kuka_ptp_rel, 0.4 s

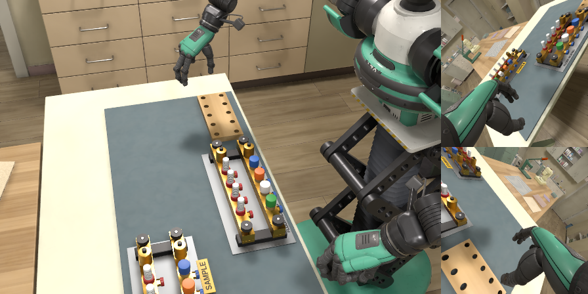R joints 118 88 -115 119 77 -52 20, 468 -327 171, -1 0 -100, 97 26 -1, 78, tips 15 0 125, 24 93 126, 6 94 126, -10 40 66, -22 39 60. L joints 99 102 -95 111 105 -54 -28, 417 418 169, 0 -1 -100, -85 53 0, 42, tips 15 -18 124, 24 -75 126, 6 -75 125, -9 -40 66, -21 -39 60. Torso joints 264. Base. Camera 821 857 945, -26 -72 -65, -94 34 0

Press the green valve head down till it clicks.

R: PTP_REL {A1 -0.61, A2 1.79, A3 1.14, A4 -3.07, A5 3.23, A6 0.05, A7 -6.01}
R: GRIP(77.7)
L: PTP_REL {A1 0.01, A2 0.05, A3 0.02, A4 0.06, A5 -0.02, A6 -0.01, A7 0.02}
L: GRIP(41.4)
